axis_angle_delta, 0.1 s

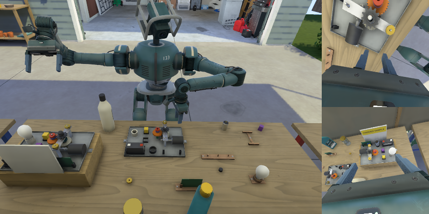R 426 -468 407, 72 7 -69, 10 -100 0, 110. L 388 131 107, 1 0 -100, -97 -24 -1, 39. Base. Camera 1108 22 743, -79 1 -61, 0 100 2

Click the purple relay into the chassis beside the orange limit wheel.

right position: 0.0 0.0 0.0; rotation: -0.77 0.11 -0.63 0.1
left position: -0.3 5.2 -0.2; rotation: 0.04 0.03 1.00 4.0
base: 0.0 0.0 0.0
